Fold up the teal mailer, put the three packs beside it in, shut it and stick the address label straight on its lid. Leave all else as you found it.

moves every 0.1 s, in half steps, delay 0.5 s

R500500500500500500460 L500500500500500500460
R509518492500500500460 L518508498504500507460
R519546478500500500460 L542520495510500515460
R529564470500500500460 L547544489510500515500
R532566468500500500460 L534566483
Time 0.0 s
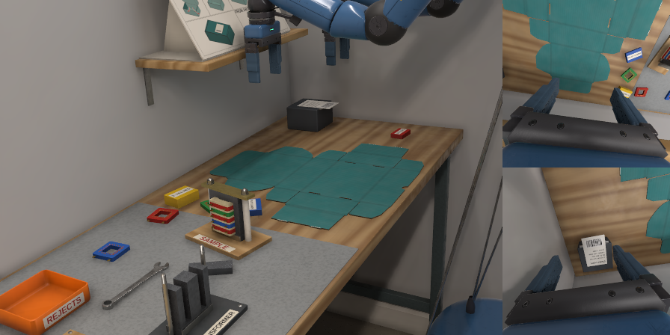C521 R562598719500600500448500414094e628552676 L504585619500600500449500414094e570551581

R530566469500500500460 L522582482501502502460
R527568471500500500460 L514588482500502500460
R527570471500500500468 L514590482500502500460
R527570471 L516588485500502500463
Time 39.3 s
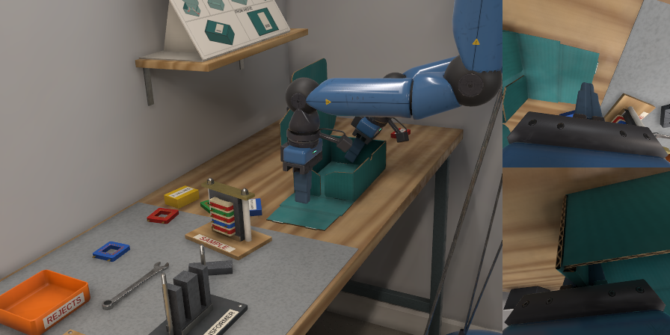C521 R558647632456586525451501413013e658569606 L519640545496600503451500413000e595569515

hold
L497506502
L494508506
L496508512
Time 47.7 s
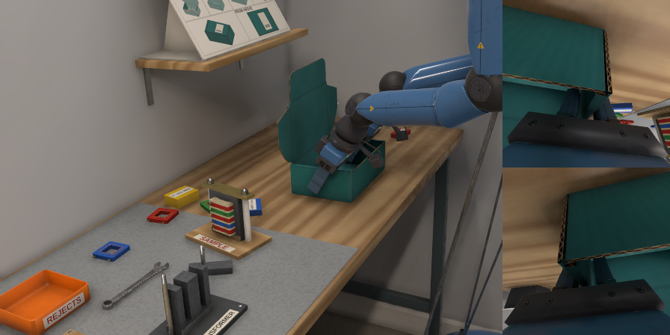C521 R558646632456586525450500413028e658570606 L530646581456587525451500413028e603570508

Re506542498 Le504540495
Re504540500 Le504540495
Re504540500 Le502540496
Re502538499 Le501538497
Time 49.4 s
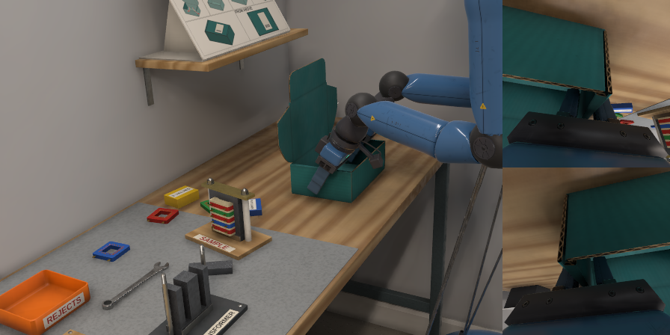C521 R558646632456586525451500413028e662596605 L530646581456587525451500413028e605595505

R553454542494502487533 L467454448500508500540
R561496570494504490500 L432494441503516512537
R565516584494506490500 L411506450501522516500
R566520586495506492500 L402502465497526514500
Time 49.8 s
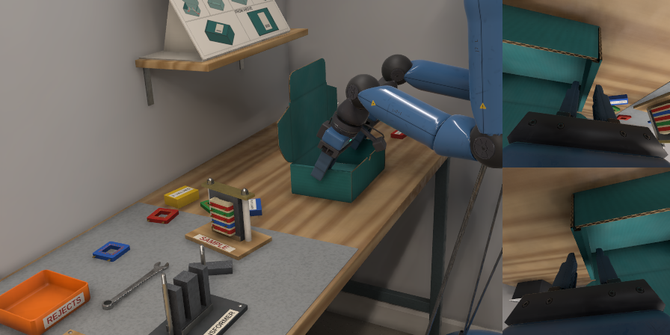C521 R562634630460589523450500413044e663596605 L532634579461589523450500413035e605595505

R566520586495506492500 L393496477491528513500
R566518586496506490500 L390494487491530513500
R564516587496506490500 L390492491491530513500
R566516589495506489500 L394494496491526513500
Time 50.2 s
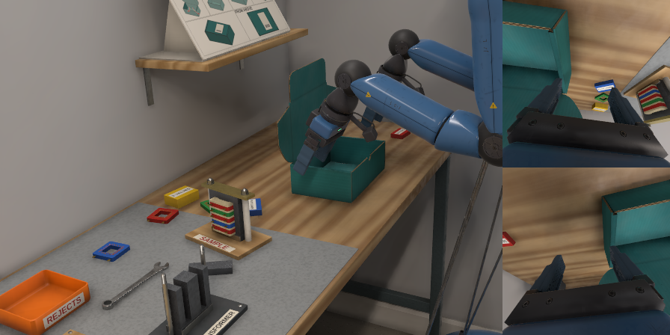C521 R574627641468593519448500415083e664596603 L523626568460588526442498418092e608595506

R567514588496506490500 L397500513496512505500
R563516585496506490500 L401508530503498498500
R551534577497506492500 L406514543507488493500
R536548560497504495500 L409518550508482490500
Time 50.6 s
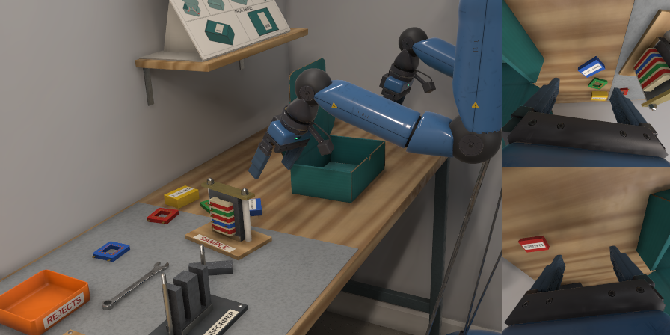C521 R588631660475595516444499417083e662596600 L500626564459585531426489433093e597596514

R520534535 L412518556507480489500
L414520554507480489500
R500500500 L423536551508484490500
L436548545506490494500
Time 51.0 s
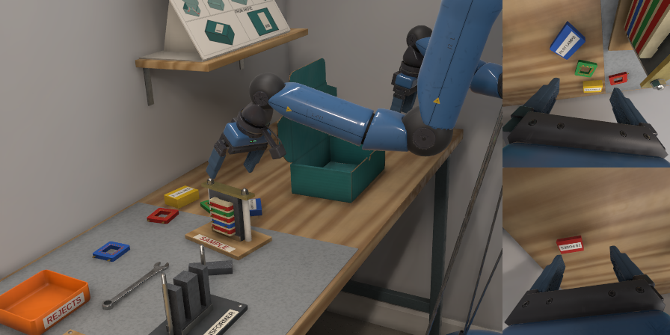C521 R602634678481597513441500419083e655596604 L477626568459585534422487438093e577594521

L465534527503494498500
hold
L504502502
hold
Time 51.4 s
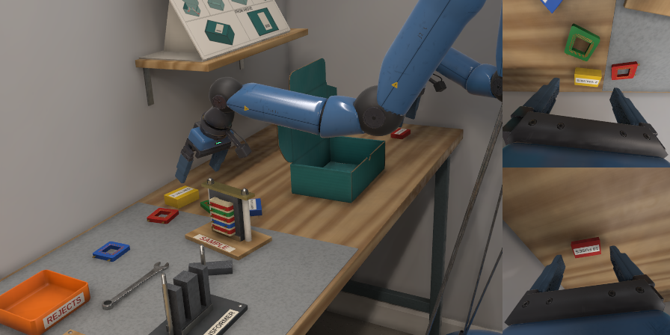C521 R606640685483598512440500420083e653596608 L458631580462587533431497428093e557585530

hold
R500500500
L495510503
L488526510
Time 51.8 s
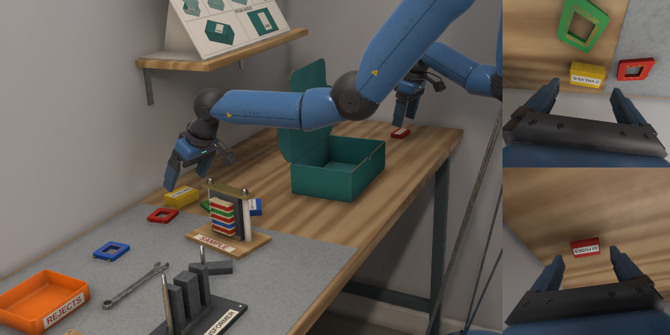C521 R605640684483598512440500420083e653596608 L451637584463587533433500425093e547578535

L481538515
L479542516
L482536513
L488526510
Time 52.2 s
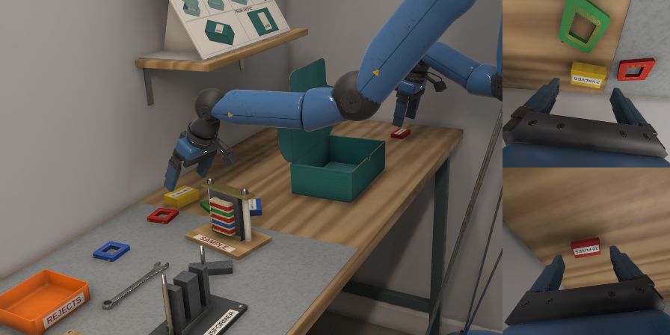C521 R606640684483598512440500420083e653596608 L451637584462586533433500425093e547578535

L494514506500500500472
L499506503
L500500500
hold
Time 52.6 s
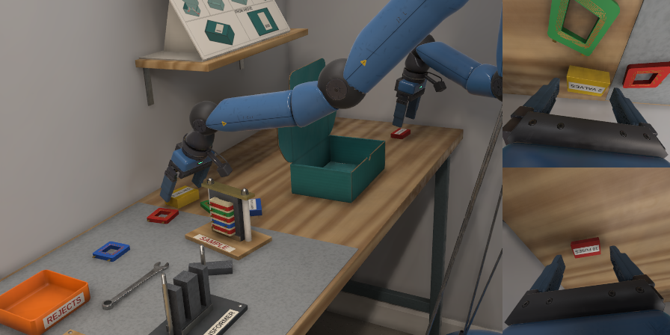C521 R606640684483598512440500420083e653596608 L447646588463587533433500425093e541573538

hold
hold
hold
L500500500500500500496
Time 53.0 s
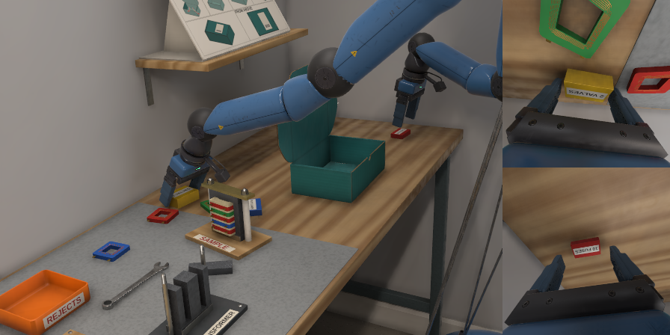C521 R605640684483598512440500420083e653596608 L446649589463587533433500425079e536567540

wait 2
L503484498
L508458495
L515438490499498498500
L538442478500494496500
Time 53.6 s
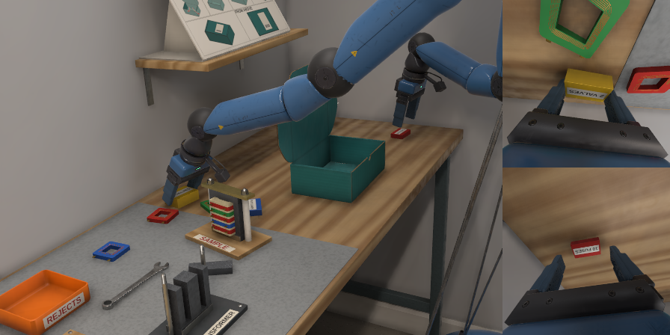C521 R605640684483598512440500420083e653596608 L446649589463587533433500425068e536567540

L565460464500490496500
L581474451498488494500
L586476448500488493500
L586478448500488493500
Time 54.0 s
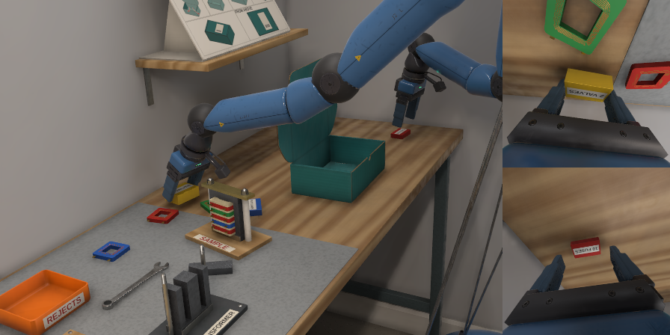C521 R605640684483598512440500420083e653596608 L447645588463587533433500425068e539571539

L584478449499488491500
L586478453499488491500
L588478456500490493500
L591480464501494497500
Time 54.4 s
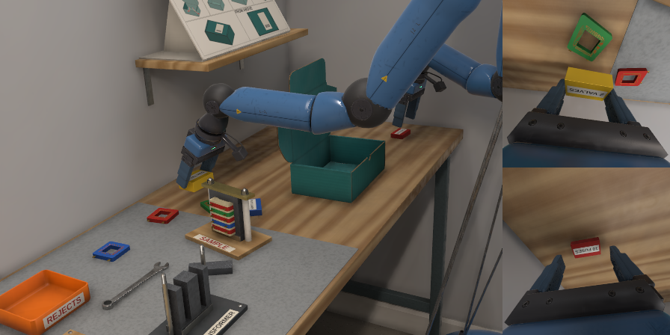C521 R605640684483598512440500420083e653596608 L459635581463588530439501421069e554583532

L594480476500498504500
L596480487501500509500
L596482491501500509500
L592486511501500509500
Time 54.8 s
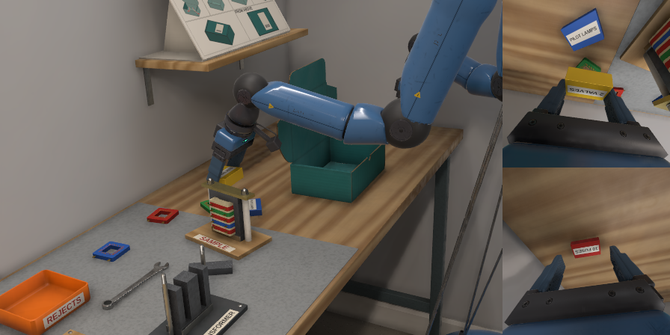C521 R605640684483598512440500420083e653596608 L478629570466590527446505416068e571592525

L583490538
L570494562499500503500
L556500581
L548504588501500502500
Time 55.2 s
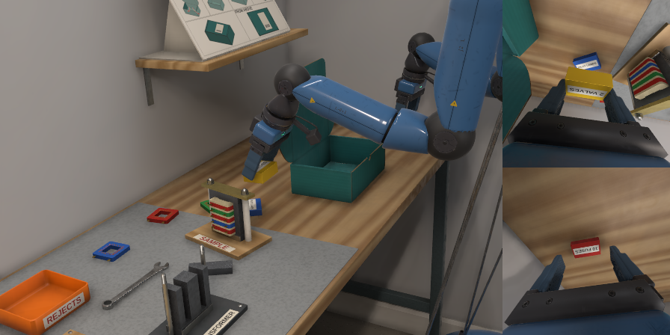C521 R605640684483598512440500420083e653596608 L498625564463589526449504414068e590596518

L548504591
L549502589500500500500
L548502588500498500500
L537530569
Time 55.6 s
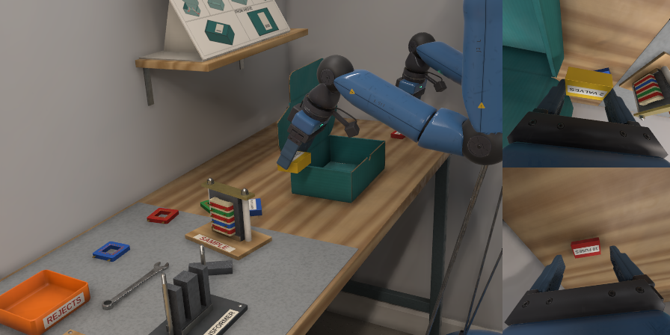C521 R606640684483598512440500420083e653596608 L516622570458587526449501414068e602596511

L522564543500500500500
L510558520
L504526502
L501504497
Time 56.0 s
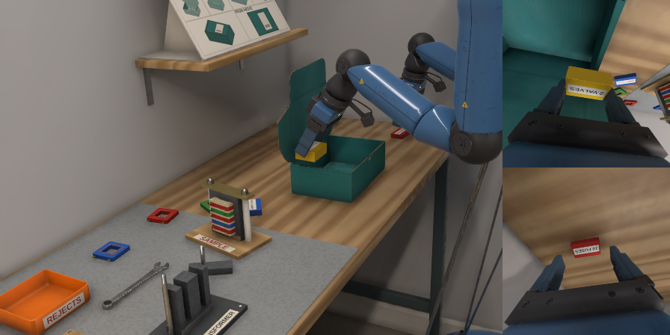C521 R605640684483598512440500420083e653596608 L527623590457587525449500414068e598596514

hold
hold
R498518504 L500518500
R493540507500502500500 L500542500
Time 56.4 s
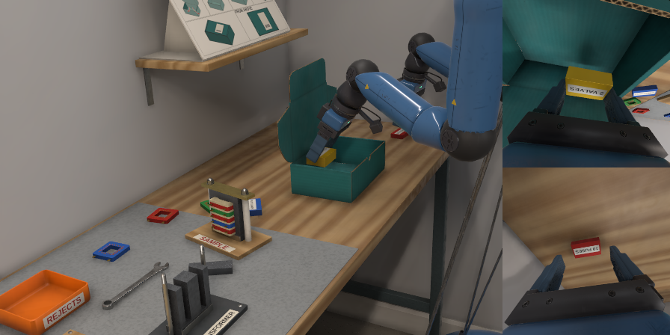C521 R606640685483598512440500420083e653596608 L533632601456587525450500413068e596596517

R492546505 L499554498
R493536504502500499472 L499552498
R497520502 L500542500
R500506500500500500500 L502530499500500500513
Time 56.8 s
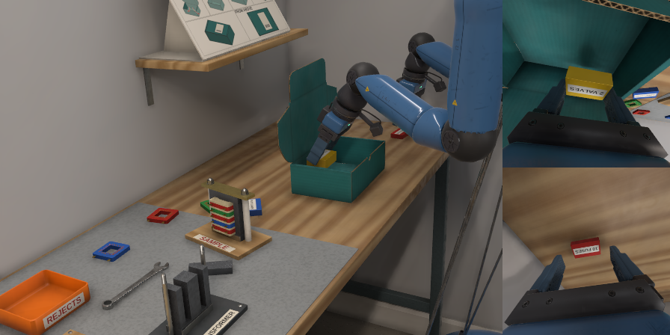C521 R606640684483598512440500420083e653596608 L533633600457587525450500413068e596596517

L502516499
hold
hold
hold
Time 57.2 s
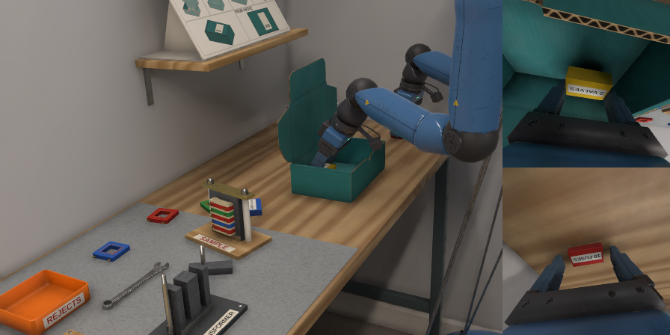C521 R604649686484598513440500420083e652596608 L533643600457587525450500413068e597596516

R500500500500500500495
hold
R500500500
hold
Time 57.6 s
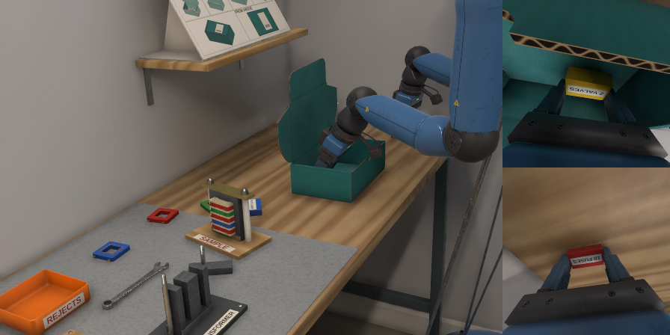C521 R604650686484598513440500420059e652596608 L533647600456586525450500413069e597596516

R495472496 L500470500
R491432489 L500428500
R475424471500498500500 L500404496
R456440450 L498402489
R445454435499496498500 L494428461498494497500
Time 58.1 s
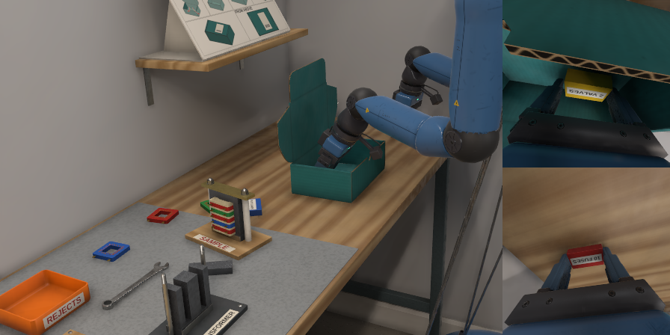C521 R604650686484598513440500420058e652596608 L533648600457587525450500413081e597596516

R442458430 L492466427497486492507
R440462431498496501500 L490496405498482489500
R439466430 L487510401498482489500
R438472428498496501500 L475512407498480489500
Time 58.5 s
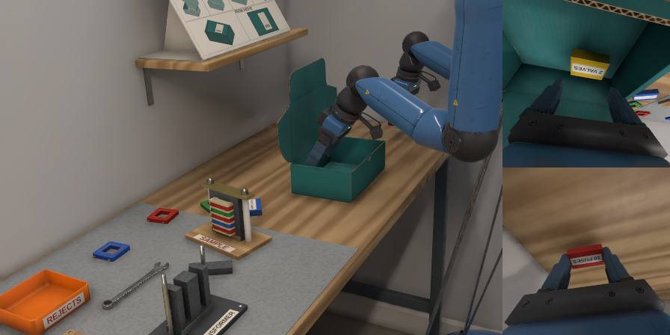C521 R600637681484598513440501420058e652596608 L533632600457587525450500413081e597596516

R437480426498494501500 L456508415498476489500
R435484427 L437504426499472487500
R435484427500496500500 L423500438500472486500
R435486427500496500500 L415496445500472486500
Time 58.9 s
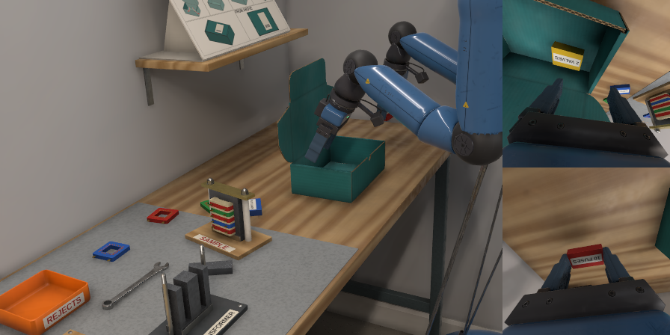C521 R587628667484598512442501418058e652596608 L531625583460589520459502409088e599596512

R435488427498496501500 L415496445500470486500
R434496426498496501500 L416500454498470485500
R436504425498494501500 L416504468498472485500
R437508426 L433516509495480489500
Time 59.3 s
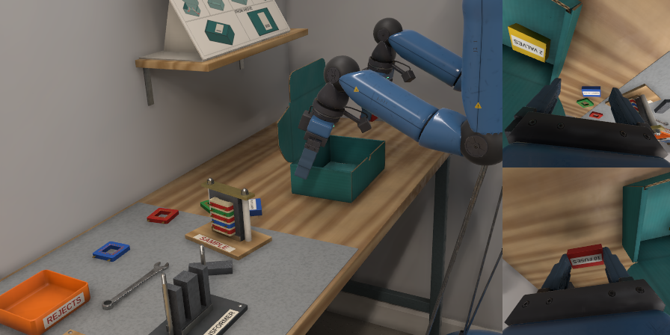C521 R573624650483598512444501417058e649596609 L520627566466593513477505403088e602596511

R436512429498496501500 L459530554491494494500
R451536446 L477548572492502498500
R472566468 L481562559494504499500
R491560486498498501500 L489548535
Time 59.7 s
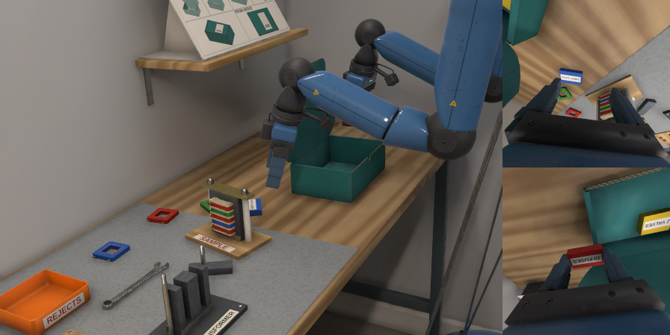C521 R559622634483598512447501415058e641595610 L501627555475597506499506400088e588596519

R500526496 L498518515
R502504499 L502502503499500503500
hold
hold
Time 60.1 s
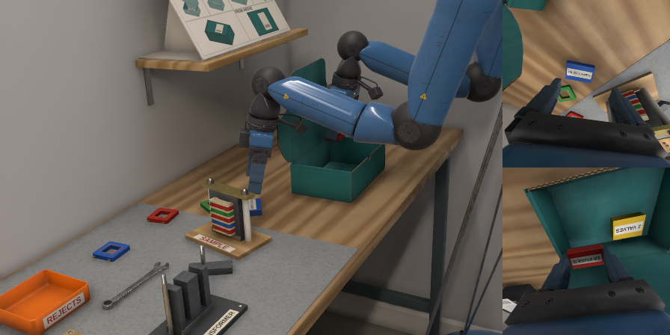C521 R547628621483598511449501414058e633594608 L492636565480598500504501400088e574592527

R499524503 L494524499
R499550503 L489548498502500499500
R501558502 L489548498
R501552502 L493532500500502500472
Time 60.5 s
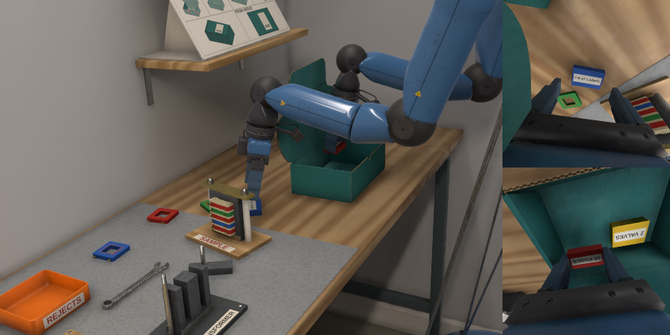C521 R546634620482598510450500414058e634594608 L491640568479598499504499400088e572591529

R503540501 L497516499
R502526499501500502512
R500512500
hold
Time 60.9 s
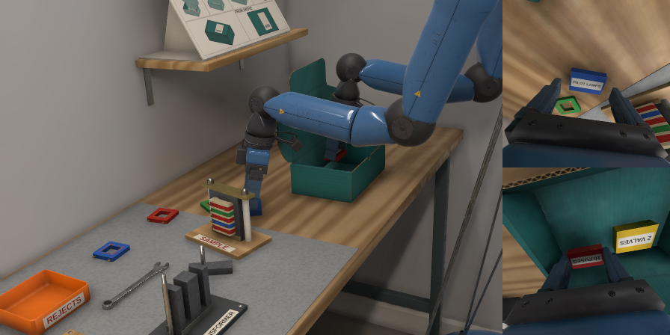C521 R546641620482598510450500414058e635594608 L490646568480598499504500400088e572591529

hold
hold
L500500500500500500496
R502490499 L502492499
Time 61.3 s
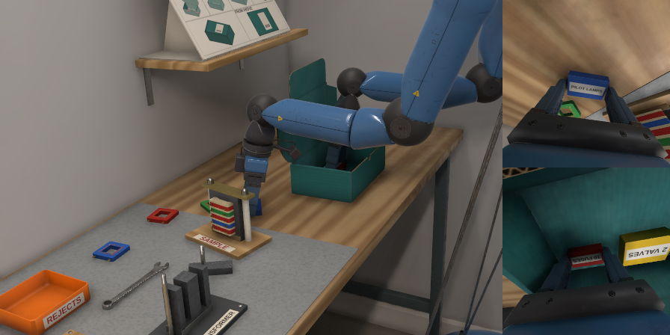C521 R546648620482598511450500414059e636595608 L489650568479598499503500400066e571591529

R502454499 L505456492500502500500
R501416497 L513418483501506502500
R500400493 L531416459499514503500
R505404482499502498500 L549430443499524503500
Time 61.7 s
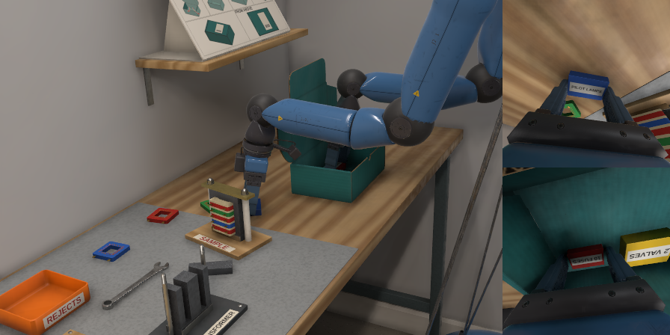C521 R546649620482598511450500414070e636595608 L489650568479598499503500400063e571591529

R513434461483514496500 L567442460502528506500
R520466438467528497464 L583450493503530512500
R525488423460536497500 L588462527504528514500
R526500417460538497500 L589474550505526511500
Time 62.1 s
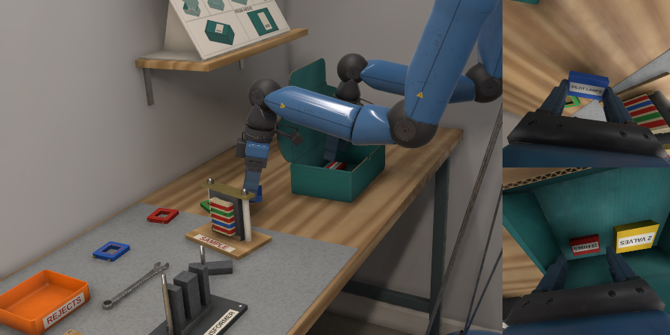C521 R546637620481598510450500414070e636595608 L491638565478598501499501400063e573592528

R527504431458538498500 L585486567502522503500
R529504453458538498500 L580496575498516497500
R528504496458538498500 L576500580497514492500
R530504536460538497500 L576502582497514492500
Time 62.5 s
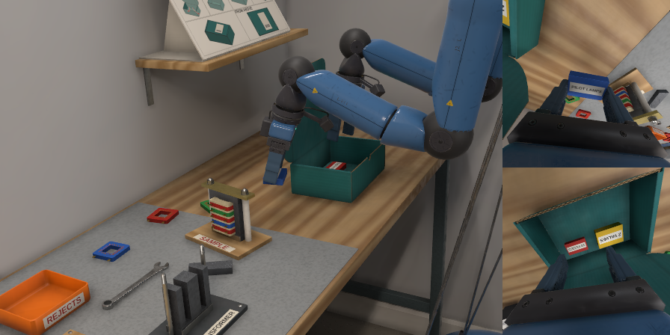C521 R549624610483599497438488423070e633594608 L506626559472596507478501402063e587595520

R531504561460538497500 L578502583497514492500
R532502572461538498500 L578502583496514490500
R528496574463540497500 L577502581496514490500
R520486570462538496500 L573508574496512493500
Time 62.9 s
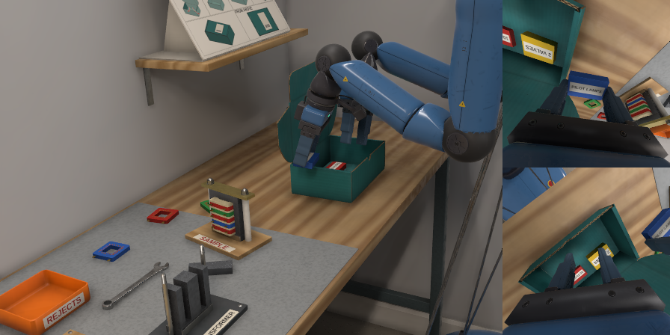C521 R555625597481594473419469450036e641595607 L525623574472595511465501406063e595596516

R504466559459532495500 L555540557497510495500
R488444552456528494500 L534568535500506496500
R477428545454524494500 L515552516
R471416540452524495500
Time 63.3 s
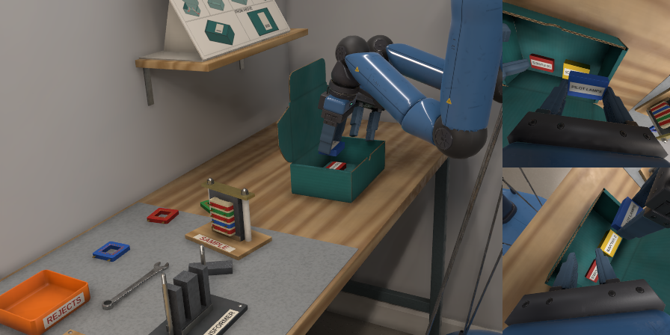C521 R562625611471583453409461487034e650596608 L541623591478597511455500411063e593596521

R470412538452524495500
R470412538452524495500 L502500499
R470414538450524496500
R465416539452522495500
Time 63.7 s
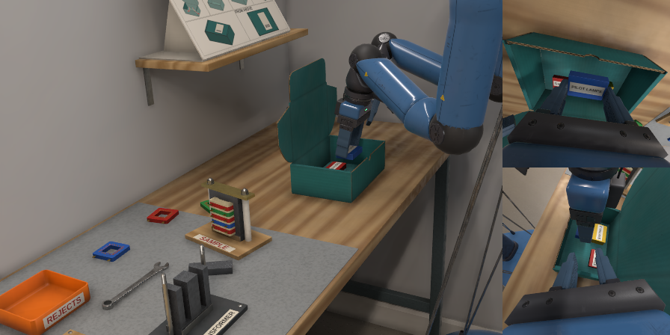C521 R562616624460566436409466522034e647596611 L552633602482598510450500413063e593595525

R455430538460520497500
R448448533470516498500
R464472518483508499500
R487490506
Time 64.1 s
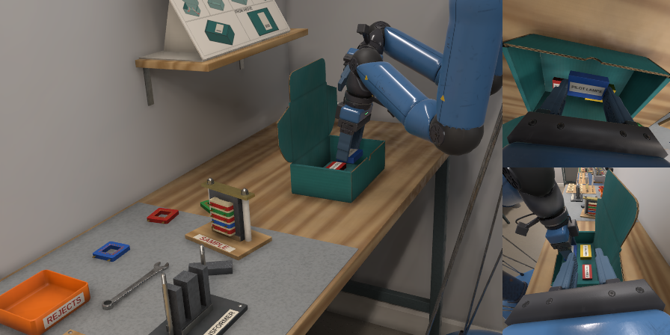C521 R555597632449542425414482548034e640594620 L552634602482598511450500413063e593596525

hold
R502500499
hold
hold
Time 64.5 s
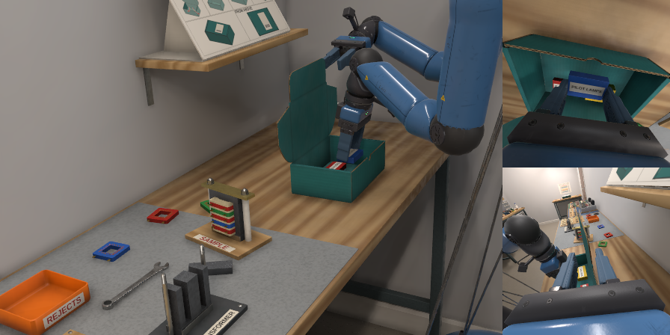C521 R546583640440522423421499561034e634592628 L552634602482598511450500413063e593596525

L498524501
L498550501
L499558498500502500500
L499552498
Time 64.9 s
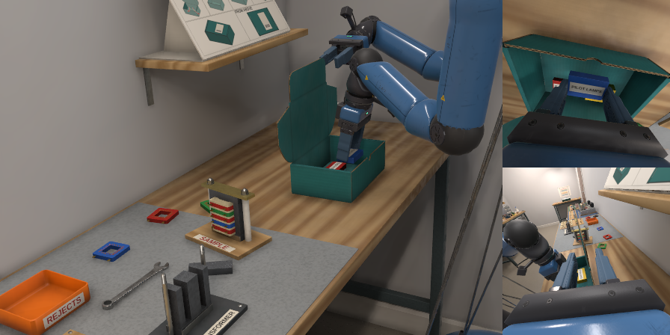C521 R546583640440521423421500562034e633591629 L552634602482598511450500413063e593596525

L500538500
L500526500500500500513
L502514499
hold
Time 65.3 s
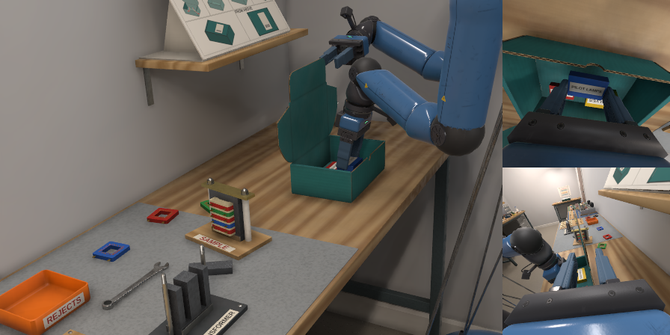C521 R545583640440521423421500562034e633591629 L551641602482598510450500413063e593596524

hold
L500498500
hold
hold
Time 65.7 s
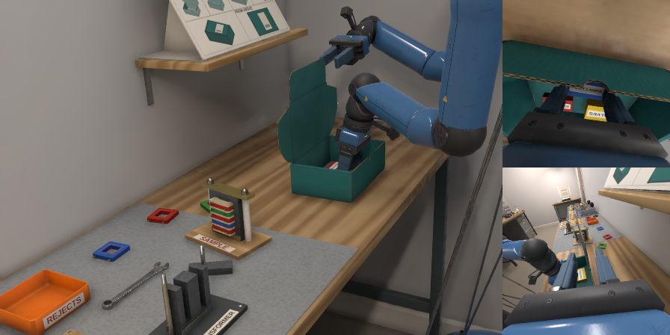C521 R545583640440521423421500562034e633591629 L551648602482598511449500414063e594596523

hold
L500492500
L500458500
L500422500
L499404498
L494408494501500502500
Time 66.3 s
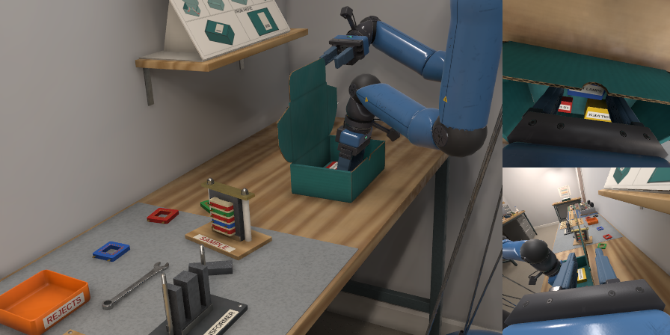C521 R545583640440521423421500562034e633591629 L551649602482598511449500414076e594596523

L473434477504500510500
L449464457509500518464
L435488442512500523500
L429502436513500525500
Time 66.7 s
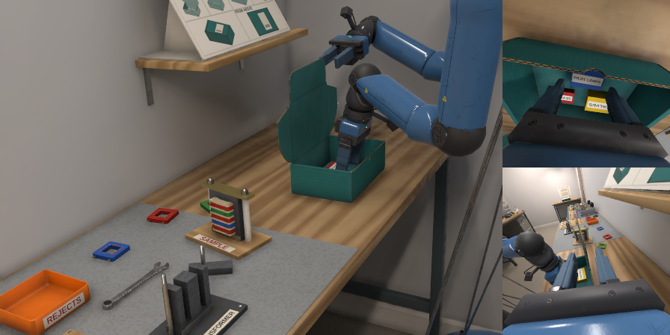C521 R545583640440521423421500562034e633591629 L551640602482598511449500414076e593596524

L428508434513500525500
L434508440513498525500
L459506465508498516500
L485502488
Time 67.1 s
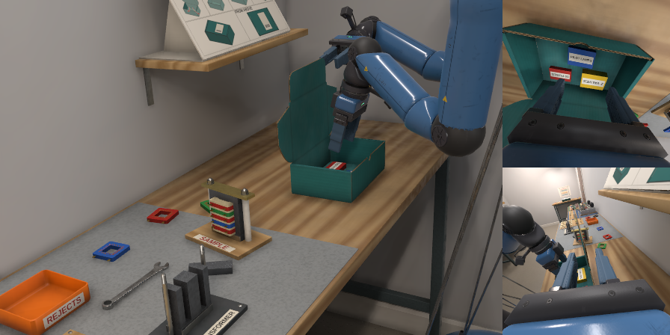C521 R545583640440521423421500562034e633591629 L546625597476596515449500414076e594596521

hold
hold
hold
R497500499 L498500501 B499500500
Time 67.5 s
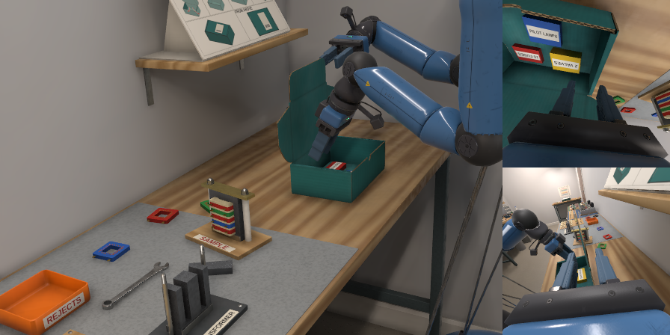C521 R545583640440521423421500562034e633591629 L530626584459588524449500414040e602596509

R494500502 L494500502 B497499500
R492498503 L490500504 B495499500
R490498504 L489498505 B493498501
R487498506 L487498506 B492498501
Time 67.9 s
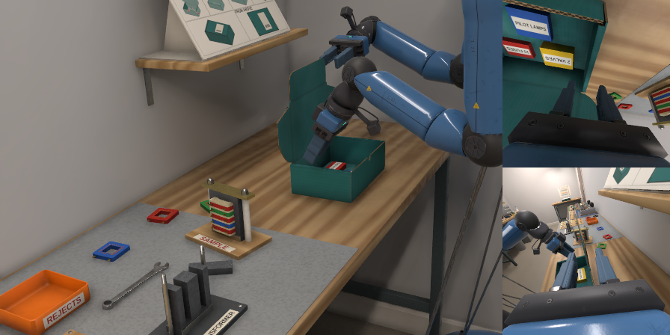C521 R545583640440521423421500562034e633591629 L528626582457587525450500414040e603596508

R483500506 L483500506 B490497501
R479500508500502500500 L478500507501502502500 B489497501
R478498509 L476500508 B487497501
R478498509 L476498510 B487497501
